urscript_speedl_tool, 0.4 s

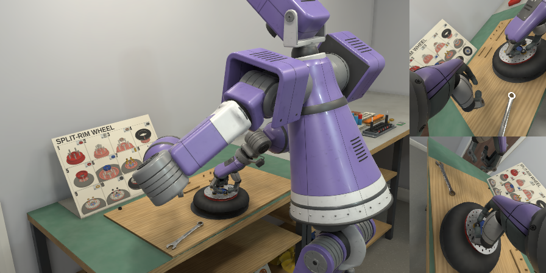R 40 643 1325, -6 99 13, -100 -6 -4, 8, tips 17 31 106, 18 62 109, 7 45 62, -10 42 56. L -110 588 1217, 0 100 0, 24 0 -97, 9, tips 17 -30 106, 18 -64 108, 6 -43 74, -10 -40 66. Base. Camera 709, -1 31 95, 100 5 0

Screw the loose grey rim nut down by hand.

speedl(in_tool([0.005, 0.001, 0.001, 0.00, 0.00, -1.93]), a=5) # right
rq_move(238) # right
set_thumb([0.000, 0.004, 0.000]) # right
set_index([0.001, 0.003, -0.002]) # right
set_middle([-0.003, 0.000, 0.022]) # right
set_ring([0.000, -0.004, 0.019]) # right
speedl(in_tool([0.000, 0.000, 0.000, 0.00, 0.00, 0.00]), a=5) # left
rq_move(231) # left
set_thumb([0.000, 0.000, 0.000]) # left
set_index([0.000, 0.000, 0.000]) # left
set_middle([0.000, 0.000, 0.000]) # left
set_ring([0.000, 0.000, 0.000]) # left
set_base([0.000, 0.000, 0.000])
